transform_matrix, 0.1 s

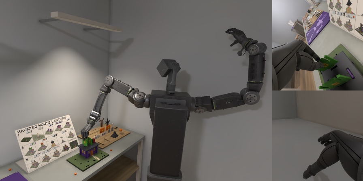R 128 -360 960, 96 28 -6, -8 45 89, 81, tips 13 -10 103, 18 89 104, 3 90 105, -11 90 102, -24 88 86. L 20 614 155, -14 -7 -99, 89 -45 -9, 0, tips 12 -34 105, 14 -46 106, 5 -37 56, -8 -35 50, -18 -35 45. Base. Camera -1123 108 818, 97 11 -21, 12 -99 6
right matrix: -0.279 -0.077 0.957 0.128 0.848 0.448 0.283 -0.360 -0.451 0.891 -0.059 0.960; gripper: 0.081; thumb: 0.013 -0.010 0.103; index: 0.018 0.089 0.104; middle: 0.003 0.090 0.105; ring: -0.011 0.090 0.102; little: -0.024 0.088 0.086
left matrix: 0.434 0.891 -0.137 0.020 0.892 -0.446 -0.073 0.614 -0.126 -0.090 -0.988 0.155; gripper: 0.000; thumb: 0.012 -0.034 0.105; index: 0.014 -0.046 0.106; middle: 0.005 -0.037 0.056; ring: -0.008 -0.035 0.050; little: -0.018 -0.035 0.045
base: 0.000 0.000 0.000

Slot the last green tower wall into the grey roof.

left matrix: 0.430 0.893 -0.134 0.021 0.894 -0.442 -0.077 0.614 -0.128 -0.087 -0.988 0.155; thumb: 0.014 -0.043 0.102; index: 0.015 -0.037 0.103; middle: 0.005 -0.037 0.055
